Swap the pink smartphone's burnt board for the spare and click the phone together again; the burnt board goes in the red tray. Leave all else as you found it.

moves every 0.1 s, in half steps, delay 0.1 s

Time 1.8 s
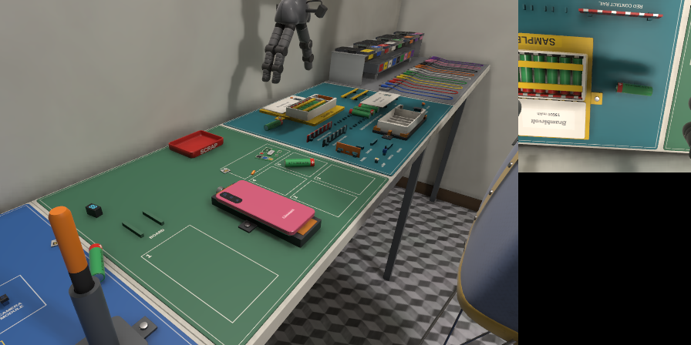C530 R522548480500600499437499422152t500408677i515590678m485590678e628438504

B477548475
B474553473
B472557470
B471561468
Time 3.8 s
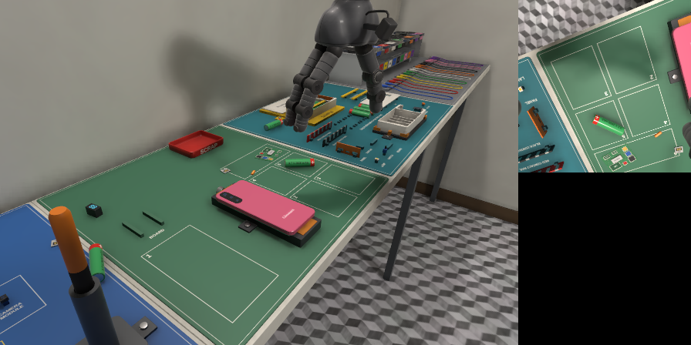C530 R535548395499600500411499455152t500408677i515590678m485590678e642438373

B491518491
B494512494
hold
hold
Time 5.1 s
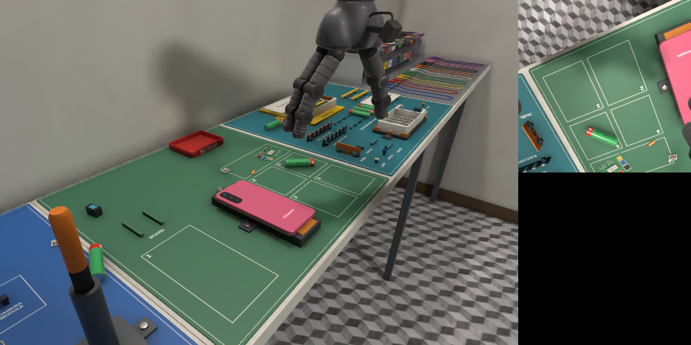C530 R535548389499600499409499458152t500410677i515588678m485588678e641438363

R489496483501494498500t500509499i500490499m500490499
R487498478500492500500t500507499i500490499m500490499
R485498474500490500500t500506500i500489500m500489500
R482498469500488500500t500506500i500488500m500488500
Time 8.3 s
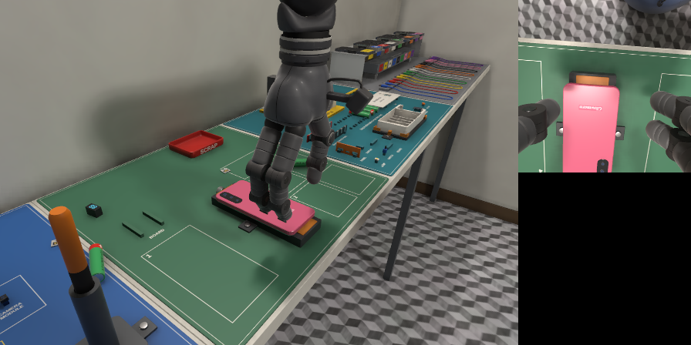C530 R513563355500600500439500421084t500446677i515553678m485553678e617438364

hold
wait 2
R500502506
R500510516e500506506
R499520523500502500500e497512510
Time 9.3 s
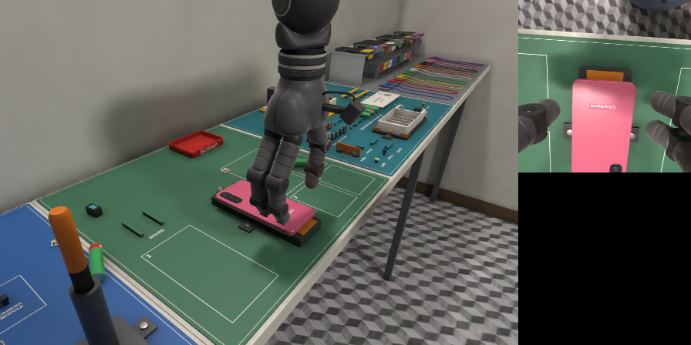C530 R513569361500600500438500422084t500446677i515553678m485553678e615441367

R498534496
R500524497
R500514497
hold
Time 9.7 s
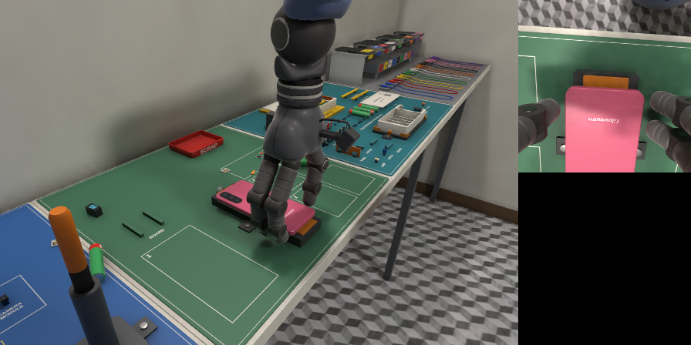C530 R513578361500600500438500422084t500446677i515553678m485553678e613446371

hold
hold
Rt500505500i500495500m500495500
hold
Rt500505500i500495500m500495500
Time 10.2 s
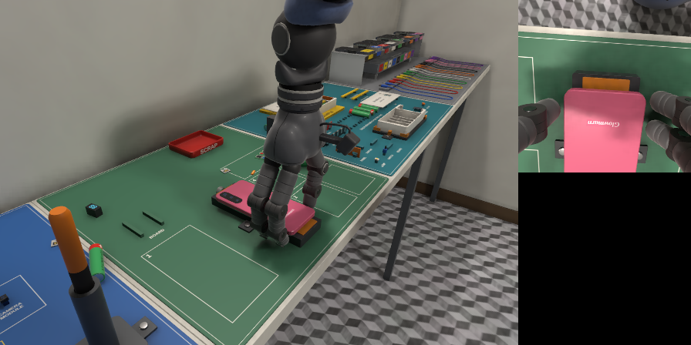C530 R513579361500600500438500422083t500447677i515552678m485552678e613446371

Rt500505497i500495497m500495497
Rt500505495i500495495m500495495
Rt500501500i500498499m500498499
Rt500511501i500491501m500492501
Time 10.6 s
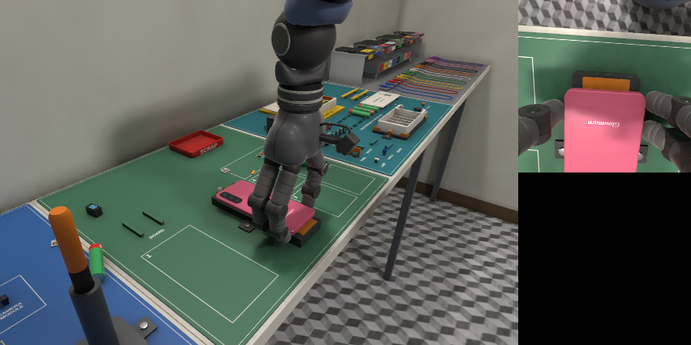C530 R513579361500600500438500422072t500452674i515546676m485546676e613446371

Rt500523498i500483500m500483500
Rt500531494i500476497m500476497
Rt500530493
Rt500531493i500477494m500477494
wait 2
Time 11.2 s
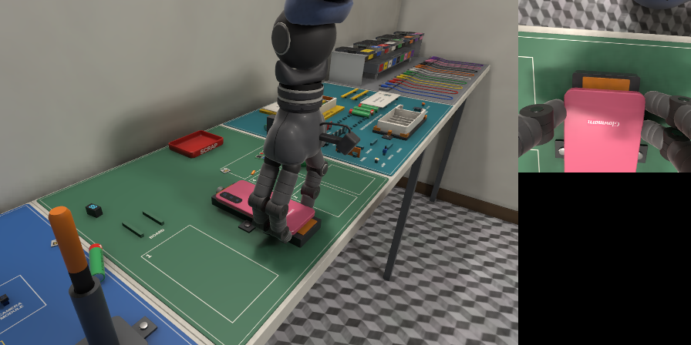C530 R513578361500600500438500422069t500453676i515545677m485545677e613446371

R500496497
R500494497
R500490497
R500488497
R498486499
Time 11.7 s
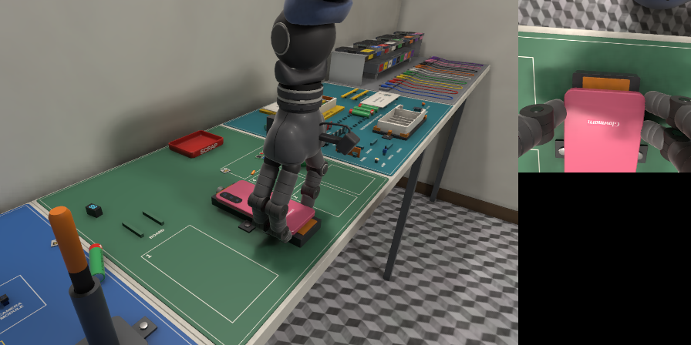C530 R513578361500600500438500422069t500453676i515545676m485545676e613446371

R500482497
R500484497
R498490499
R497490497
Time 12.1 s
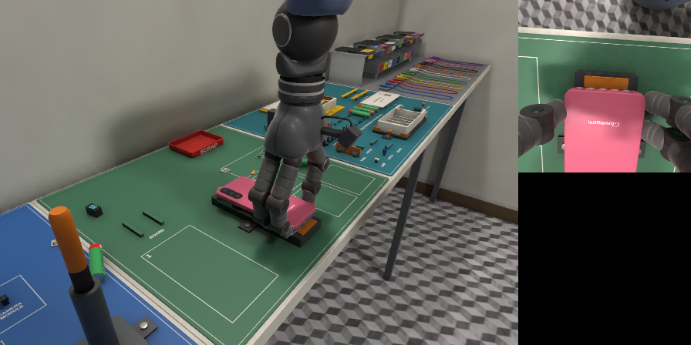C530 R513576361500600500438500422069t500454676i515545676m485545676e614445370

R498492496
R500494497e500496497
hold
hold
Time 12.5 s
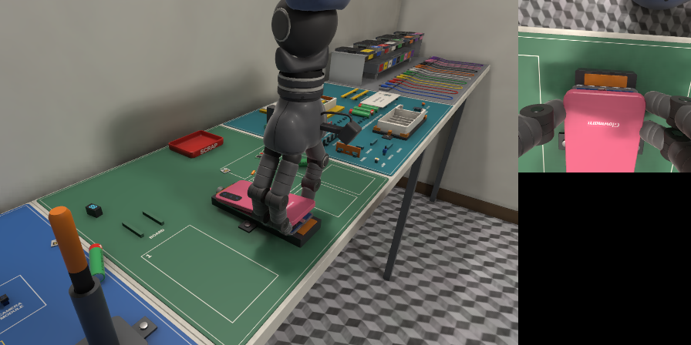C530 R513575361500600500438500422069t500453676i515545676m485545676e614444370

hold
R498496496
R501496490
R504496477502500501500
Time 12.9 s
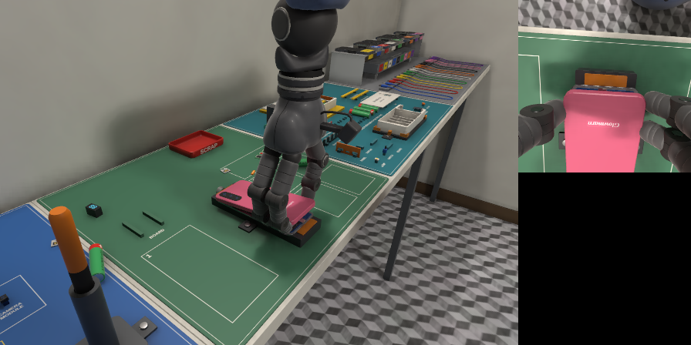C530 R513574361500600500438500422069t500453676i515545676m485545676e614444369

R509498461503500503500
R514498434503500505500e512494495
R520496412505500507500e512490492
R522496406505500507500e508488491
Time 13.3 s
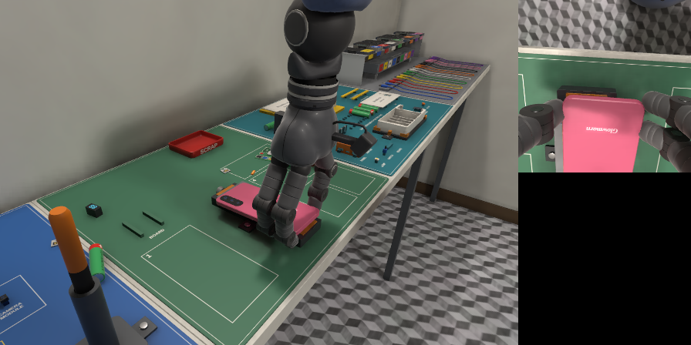C530 R515574351497600503437500422068t500453676i515544676m485543676e615443368

R520500405505498507500e502490491
R518508413503498505500e494494492
R517516428503500505500e487498497
R511524449e483506504
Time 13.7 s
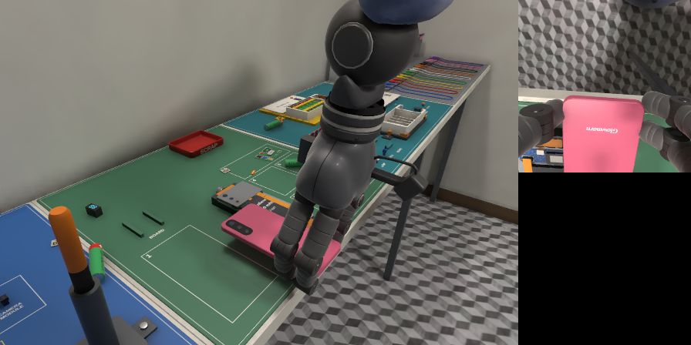C530 R519576332492599507438500422068t500453676i515544676m485544676e615439365

R507530467500500503500
R501526483
R499516492
R500508497
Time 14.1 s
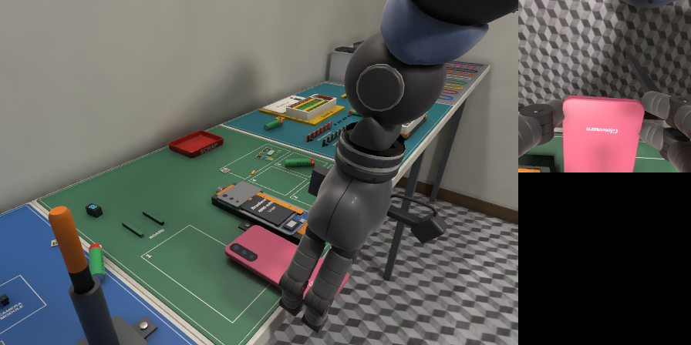C530 R521581326490599508438500422068t500453676i515544676m485544676e610441366

R500506497
R498504499
hold
hold
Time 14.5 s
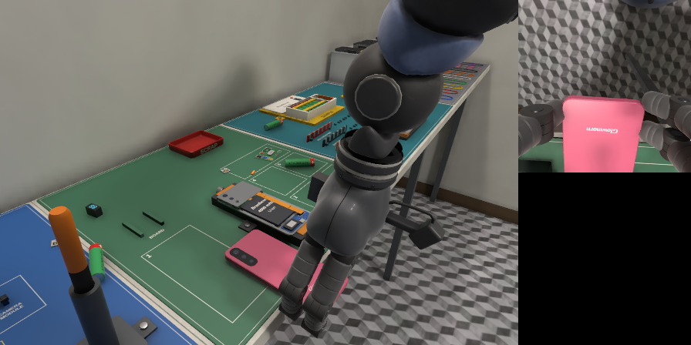C530 R521583326491599507438500422068t500453676i515544676m485544676e609442367

hold
Rt500524495i500483497m500483497
Rt500508499i500494499m500494499
Rt500499500i500501501m500501501
Rt500498500i500502502m500502502
Rt500497500i500503502m500503502
Rt500497500i500503501m500503501
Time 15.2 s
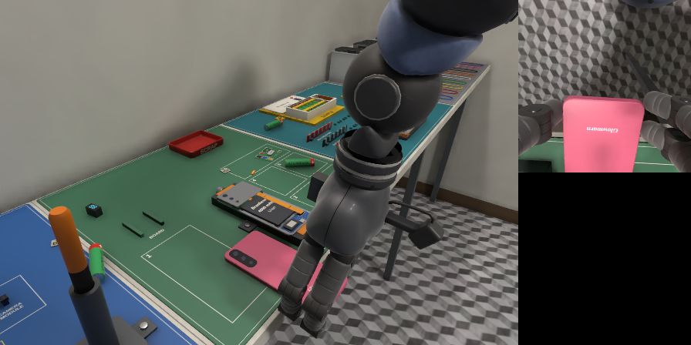C530 R521583326491599507438500422073t500451676i515546677m485546677e609442367

Rt500495501i500505501m500505501
Rt500497500
Ri500503500m500503500
hold
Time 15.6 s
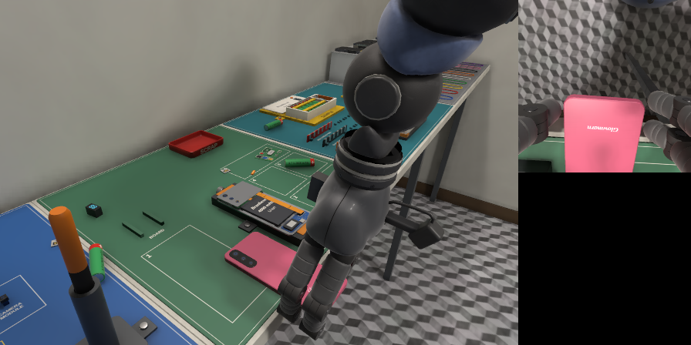C530 R521583326490599507438500422083t500446677i515551678m485551678e609442367

hold
Rm500501500
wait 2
R500492497
R500482497
R498470499
R497460500500504500500t500504500i500496500m500496500e523480485
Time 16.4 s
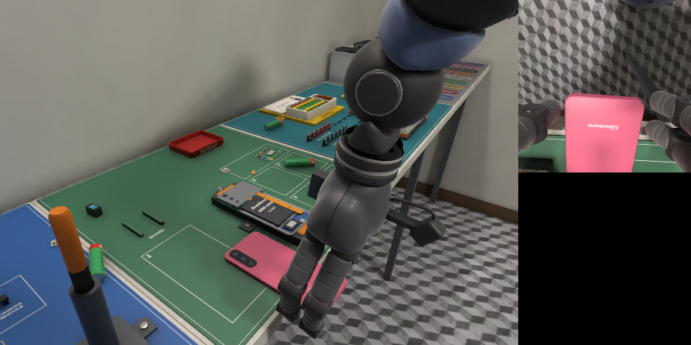C530 R521581326490599507438500422083t500446676i515552678m485552678e610441367

R490458512498514499500t500511492i500488490m500488490
R480464527500526497500t500512490m500488490
R469480549498544496500t500511487i500488484m500488484
R458490569497562497500t500505493i500496492m500496492e478512508
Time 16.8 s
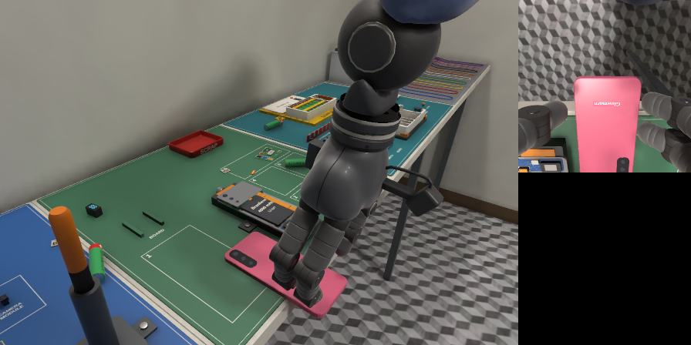C530 R519574330492599507430500428062t500456670i515541671m485541671e613438364

R450496581497574497500i500496493m500496493e470520514
R448496587497578497500t500500499e466526518
R445498590496580499500t500501498m500499498e466532521
R445498590496582499500t500502497e467534524
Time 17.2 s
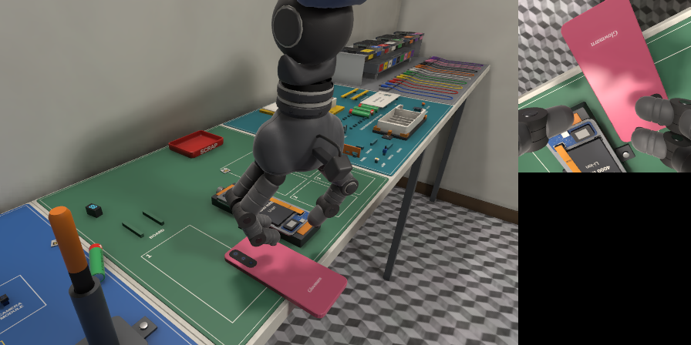C530 R511573344497600507406500465051t500462663i515535661m485535661e607441366

R445498590497582500500t500502501i500499500m500499500e468538525
R446500588497580503500t500505501i500495498m500495498e470542527
R451506579497572503500t500501498i500501500m500501500e472544526
R459514567499560502500m500502501e474542525
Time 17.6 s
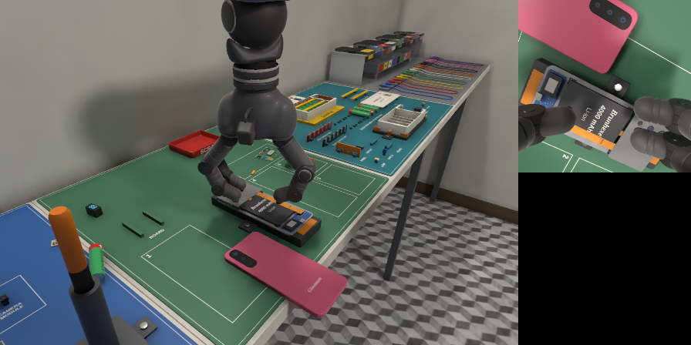C530 R498573366501600502405501531046t500464662i515533659m485533660e601449371

R471516546500542503500i500503501e480534520
R482512527502526501500m500501500
R492504509502512501500
R497500500502504501500
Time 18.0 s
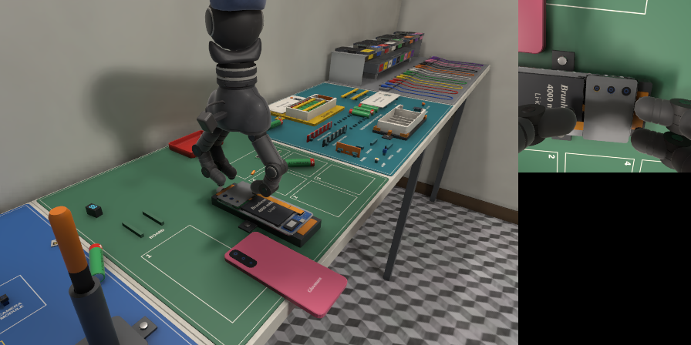C530 R492576378501600499421501561047t500464659i515534660m485535660e596455375

hold
hold
R498502496
R498506496
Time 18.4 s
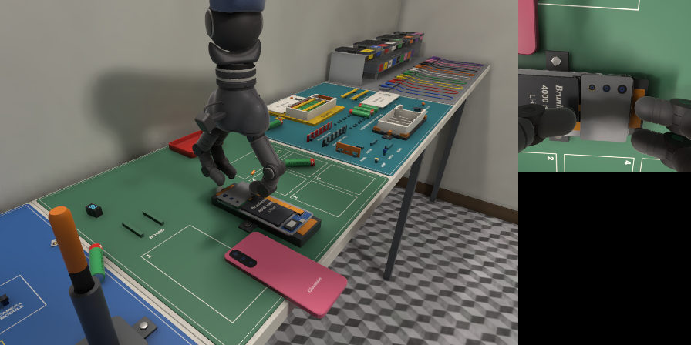C530 R492576378500600500422500563048t500464659i515534660m485535660e596456376

R497512497
R498514499
R500512497
R500508497
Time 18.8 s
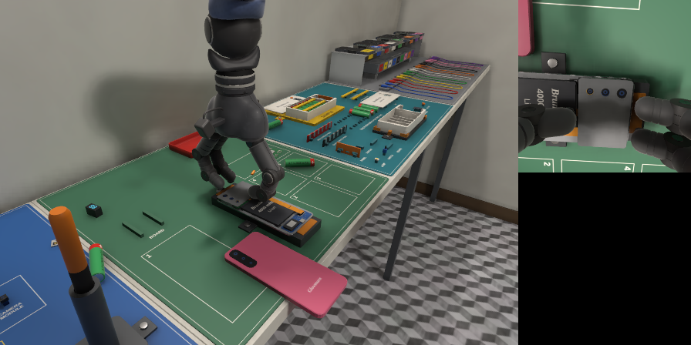C530 R491579378500600500422500563048t500464659i515534660m485535660e595457376

hold
R500500497
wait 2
Rt500503500i500496500m500496500
Rt500504500i500495500m500495500
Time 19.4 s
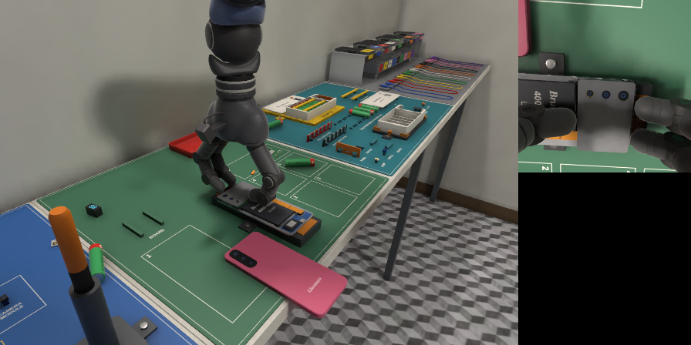C530 R491580378500600500422500563047t500465658i515534660m485535660e595458377

Rm500495500
Rt500506500i500495500m500495500
Ri500501500m500501500
Rt500501500i500501500m500501500
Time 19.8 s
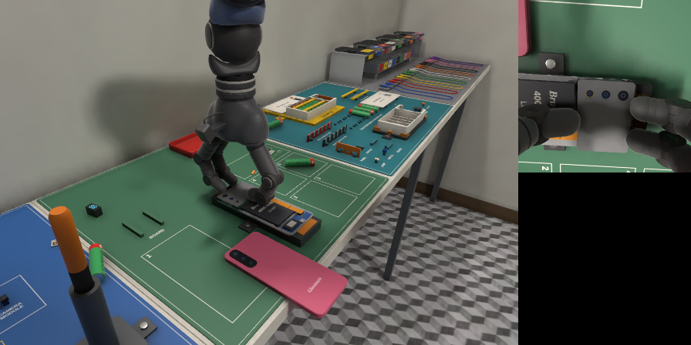C530 R491580378500600500422500563039t500469658i515530660m485530660e595458377

Rt500501499i500498499m500498499
Rt500501499i500497499m500497499
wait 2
R500496497t500502499
R500494497i500498500m500498500
R500492497i500497500m500498500
R500488497t500503499m500497500
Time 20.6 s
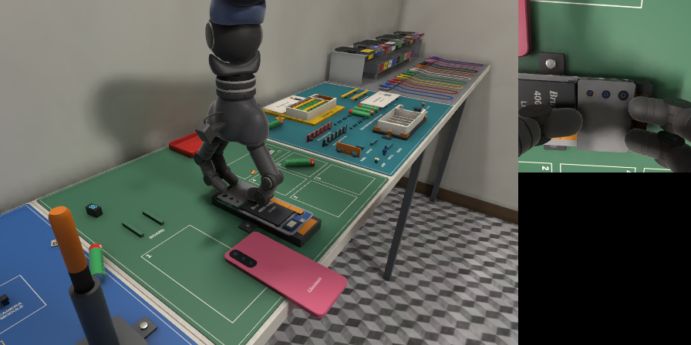C530 R491580378500600500422500563037t500470658i515529659m485529659e596458377

R500486497t500504498i500496499m500496499
R500486497t500505498m500496499
R497490497i500496499m500495499
R497490497t500506498i500495499
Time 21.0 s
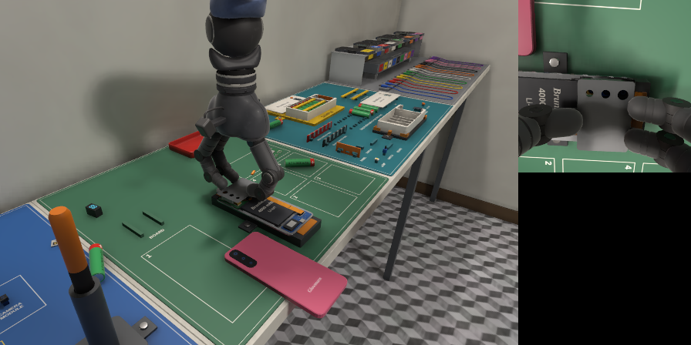C530 R492578378500600500422500563036t500470658i515528660m485528660e596457376

R498490499
R500490497
hold
R500496497
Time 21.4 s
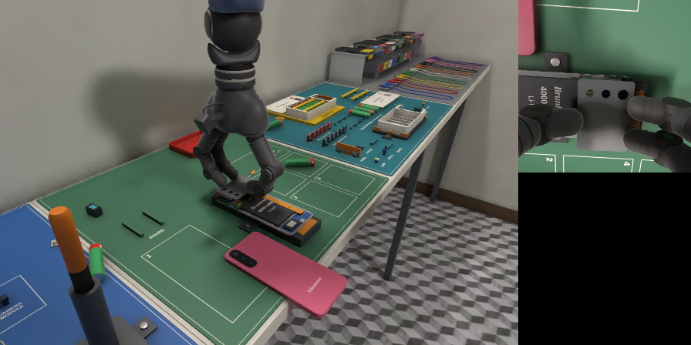C530 R491576378500600500422500562035t500470659i515528660m485528660e596457376

Rt500507498i500494498m500494498
hold
hold
R500496500
R503496503m500495498
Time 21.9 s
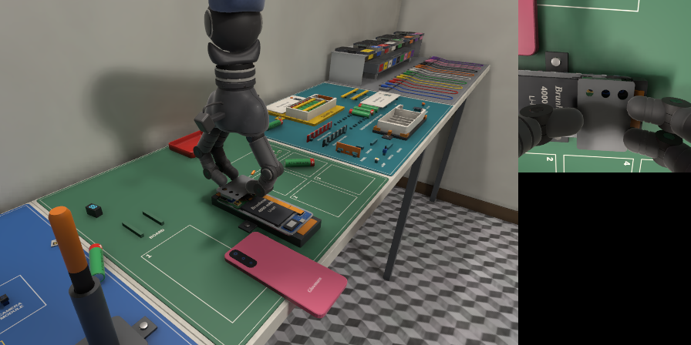C530 R491576378500600500422500563035t500470659i515528660m485528660e596457376

R512496510t500506497i500495498e513498500
R525496523e526498504
R542496543e541502511
R554498556500502500500e551506514
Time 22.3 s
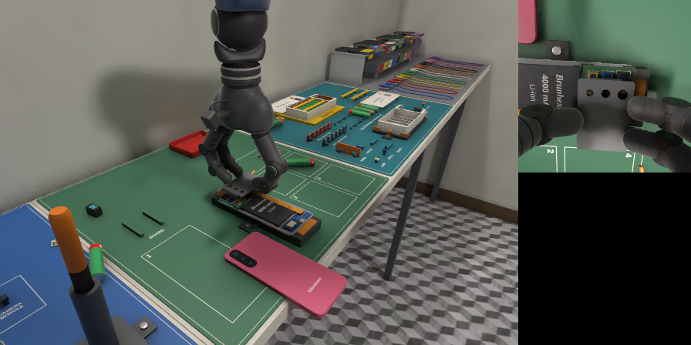C530 R493576380500600500422500563035t500470659i515528660m485528660e599456376

R557506559e552510515
R551512551e542514515
R534524537
R519530521
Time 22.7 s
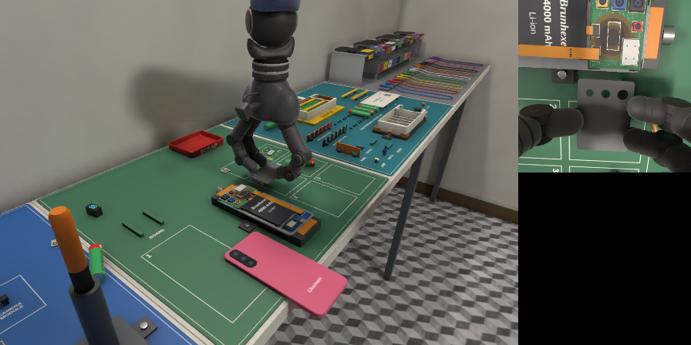C530 R506577393500600499423500563035t500470659i515528660m485528660e610457379

R508526506
R503516500
R500512497
R500510497
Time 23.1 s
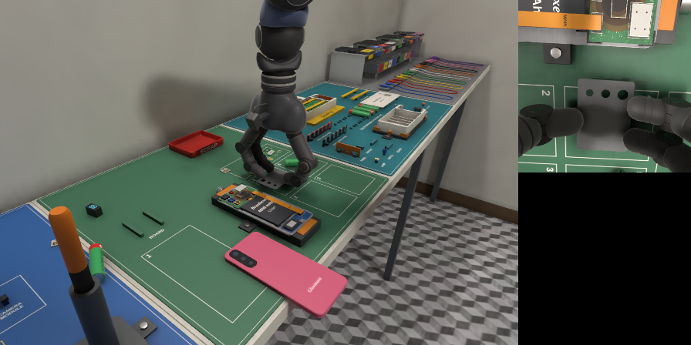C530 R509583396500600500422500563035t500470659i515528660m485528660e611460381

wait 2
R500500497
hold
R500502497t500503498i500498499m500498499
Rt500498499i500503500m500503500
Rt500494500i500506500m500506500
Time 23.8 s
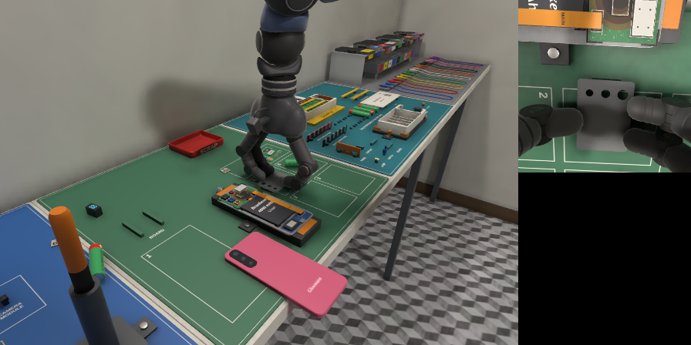C530 R509585396500600500423500563035t500470659i515528660m485528660e611462382

Ri500507500m500507500
Rt500494501
hold
Rt500499500
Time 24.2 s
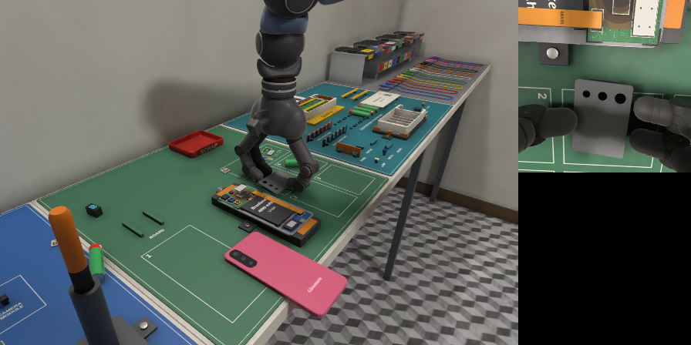C530 R509585396500600500423500563047t500464659i515534660m485534660e611462382

hold
hold
R498490499
R500482497
R500470497e503484490
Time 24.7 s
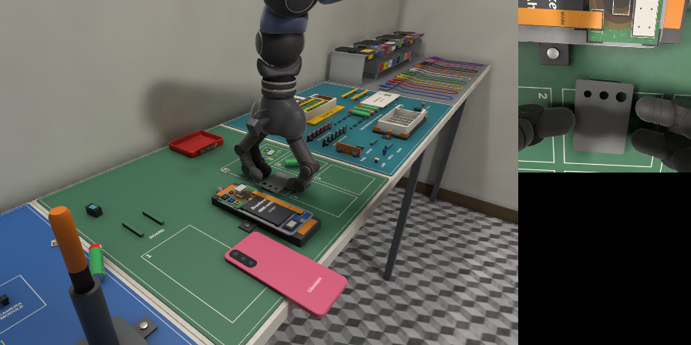C530 R509585396500600500423500563049t500463659i515535660m485535660e611462382

R500462494500498500500t500504499i500495500m500496500
R498462490500486500500t500512499i500487500m500488500
R499470483500472500500t500511500
R499484473501454498500t500512500i500488500m500488500
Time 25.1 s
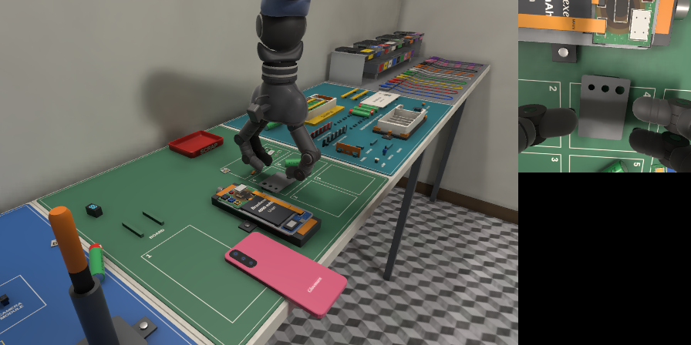C530 R509578396500600500420500560040t500468658i515530660m485531660e612457379

R498494465501438498500t500509500i500495500m500495500e494478485
R496498458500428500500i500495500m500495500e493476484
R498498453500422500500t500495500i500499500m500499500e494476482
R498496453500418500500t500496499i500497499m500497499e494478482
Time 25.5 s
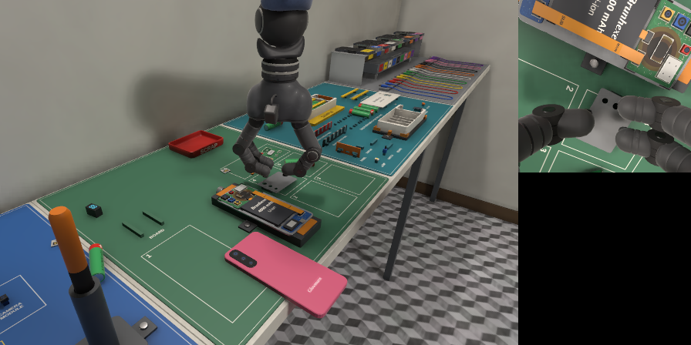C530 R508576389500600500402500522017t500480659i515520660m485520660e611452375

R499496455498418499500t500501500i500498500m500497500e493478484
R499498455498418499500t500502500i500499500m500499500e491478482
R498498456498420499500t500504499i500498499m500499499e491478482
R498498456497426500500t500501500i500500501m500500501e492482485
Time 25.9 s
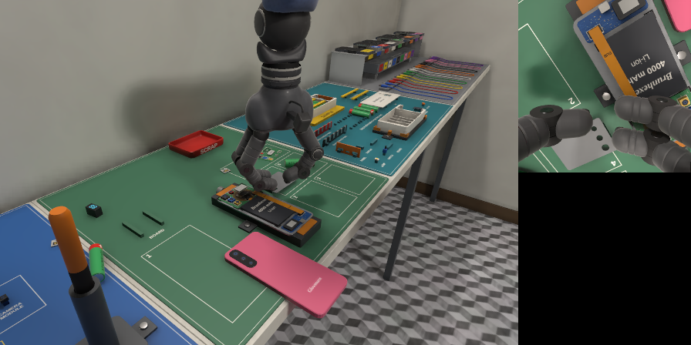C530 R508576380500600501407500462016t500479658i515517660m485517660e610446371

R498498465499438502500t500502500i500499500m500499500e493484486
R499500476500456500500t500502501i500500501m500499501
R499502483500474500500t500501500i500499500m500499500
R498502490500488500500i500500501
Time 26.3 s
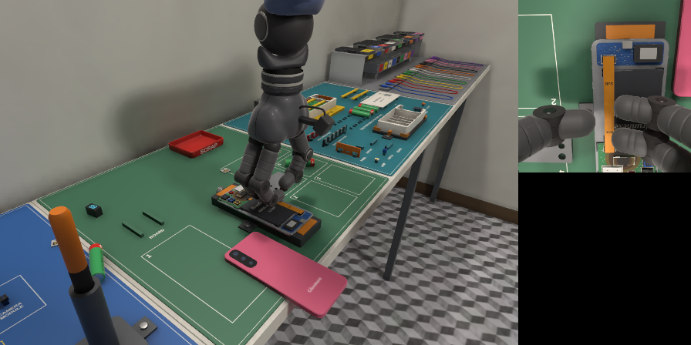C530 R508576373500600500434500425013t500481658i515517660m485517660e608442367

Rt500501500i500499500
Ri500500499
Ri500500499
R500498497
R500502497
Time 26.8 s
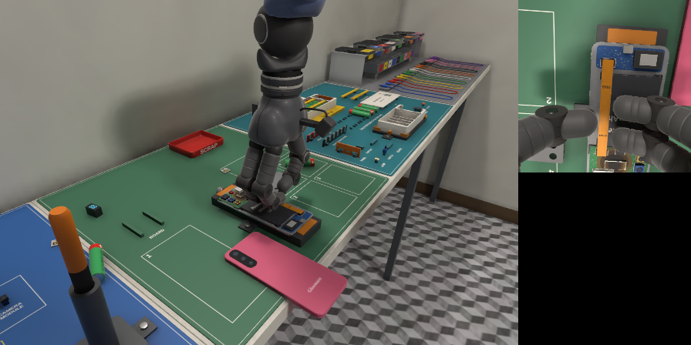C530 R508577372499600500438500422012t500482658i515516659m485517660e608442367

R498506499
R498510499
R498514499
R498514499
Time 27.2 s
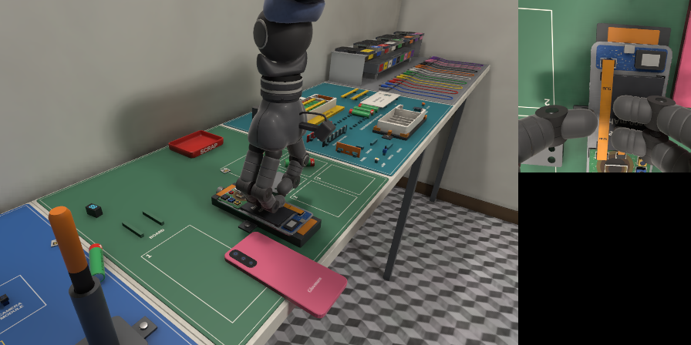C530 R508579372499600500438500422012t500482658i515516659m485517660e608443368

R498508499
R500504497i500500501
hold
Ri500501502m500501502
hold
Rt500504500i500498502m500498502
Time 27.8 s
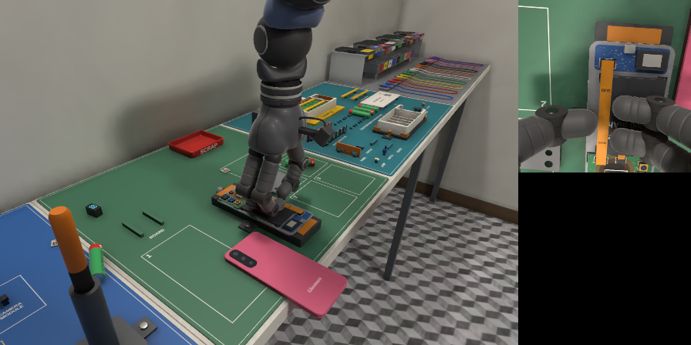C530 R507580372499600500438499422011t500482658i515516659m485516659e607444369

Rt500505500i500496501m500496501
hold
Rt500501500i500496500m500495500
Rt500499500i500496501m500496501
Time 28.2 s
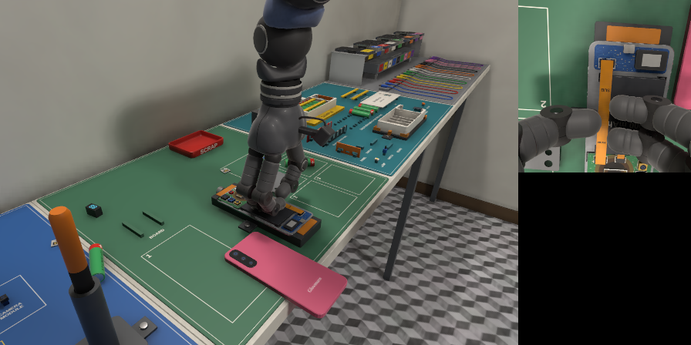C530 R507580372499600500438499422004t500486659i515513659m485513659e607444369

Ri500496501m500496501
Ri500496501m500501501
Rt500502499i500500499m500500499
Rt500506497i500498498m500498498
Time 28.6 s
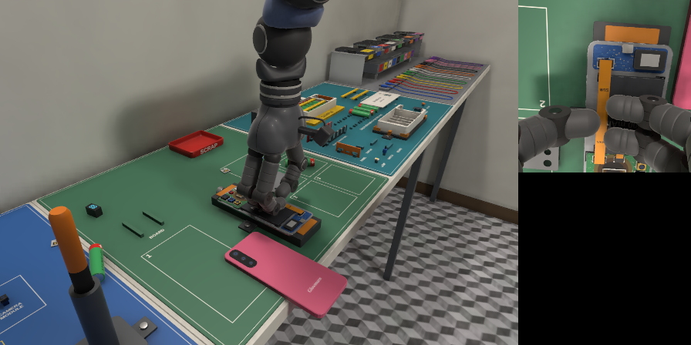C530 R507580371499600500438499422003t500485659i515510660m485510660e607444369

Rt500508495i500495497m500495497
Rt500508496m500494498
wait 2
R501500498
R501498498
R501496498
R501494498t500508495i500493497m500492497
R501490498
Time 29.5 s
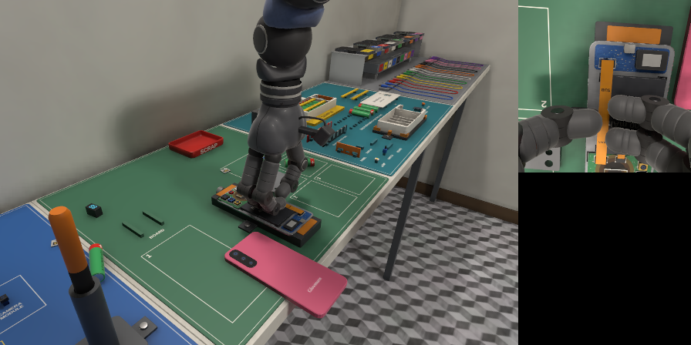C530 R507580372499600500438499422003t500486659i515512659m485512659e607444369

R501488498
R501484498
R498486499t500505498i500497500
R497490497i500497500m500496498
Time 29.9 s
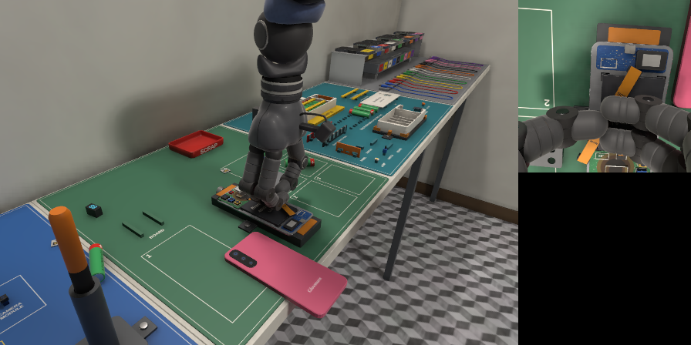C530 R508578372499600500438500422000t500491656i515506657m485507658e608443368

R498492499498500499500t500505497
R500494497t500506497i500497500m500495498
hold
hold
